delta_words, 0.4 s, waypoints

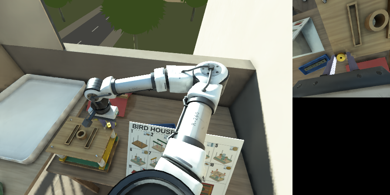R -175 545 338, 0 100 0, -98 0 22, 33. Base. Camera 718, 0 73 68, 100 0 0

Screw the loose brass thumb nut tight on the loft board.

R down 1 ccw 55 B500500500
